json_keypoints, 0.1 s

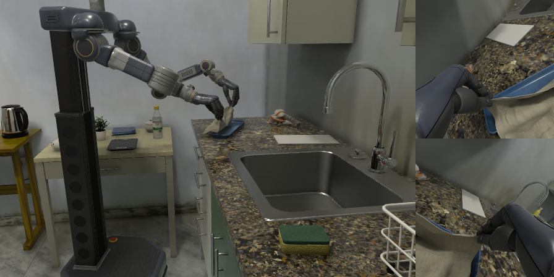R 542 39 1007, 48 0 -88, 86 -21 47, 0, tips 16 44 125, 22 52 126, 8 51 127, -13 47 122, -28 49 109. L 595 248 1026, 12 -12 -99, -96 24 -14, 0, tips 15 -41 126, 22 -51 126, 8 -50 127, -13 -47 122, -28 -49 110. Base. Camera 634 -1478 1334, -9 96 -27, 100 9 -1
{"right": {"points": [484.5, 39.2, 1112.0, 533.9, 40.7, 1002.2, 551.0, 36.5, 1011.6], "thumb": [16.0, 43.8, 125.3], "index": [22.3, 52.2, 126.3], "middle": [8.5, 51.1, 127.0], "ring": [-12.8, 46.9, 121.6], "little": [-27.6, 49.2, 109.0]}, "left": {"points": [581.2, 262.4, 1144.1, 585.6, 250.8, 1024.3, 604.8, 246.0, 1027.1], "thumb": [14.8, -40.9, 125.8], "index": [21.5, -51.3, 126.0], "middle": [8.1, -49.8, 127.0], "ring": [-12.6, -46.7, 121.7], "little": [-27.9, -48.8, 109.6]}, "base": [0.0, 0.0, 0.000]}

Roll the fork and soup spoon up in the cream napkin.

{"right": {"points": [482.6, 39.3, 1112.3, 531.9, 40.8, 1002.5, 549.0, 36.6, 1011.9], "thumb": [19.6, 79.8, 107.1], "index": [18.9, 28.8, 115.7], "middle": [4.6, 37.7, 119.5], "ring": [-12.8, 46.8, 121.6], "little": [-27.4, 49.7, 109.0]}, "left": {"points": [578.3, 263.3, 1144.2, 582.8, 252.0, 1024.4, 602.0, 247.2, 1027.2], "thumb": [19.2, -80.5, 106.2], "index": [18.8, -28.6, 114.7], "middle": [4.6, -36.9, 120.4], "ring": [-12.6, -46.6, 121.7], "little": [-27.8, -48.8, 109.6]}, "base": [0.1, 0.0, 0.000]}
